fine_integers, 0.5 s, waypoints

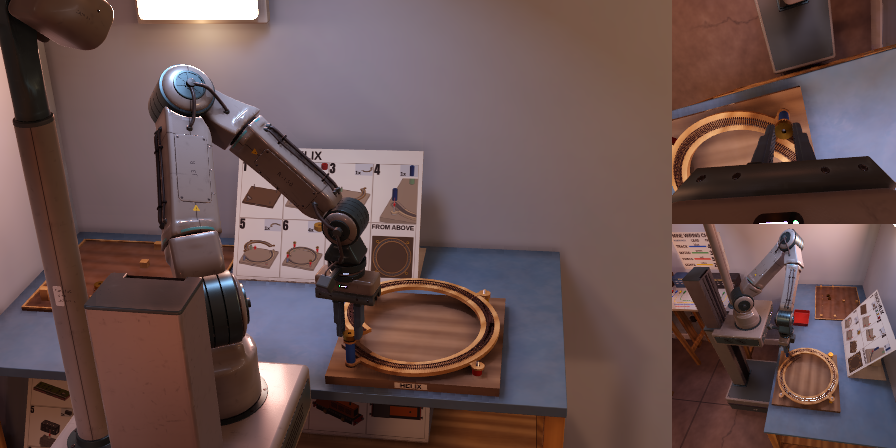R 323 -169 96, 0 1 -100, 16 99 1, 23. Base. Camera -1141 -486 1039, 88 20 -44, 20 -98 -5
32276,-16915,9564,-2538,-31258,-127,2339,0,0,0

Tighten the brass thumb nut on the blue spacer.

32202,-16847,9557,-2195,-31282,-121,3839,-1,-3,4
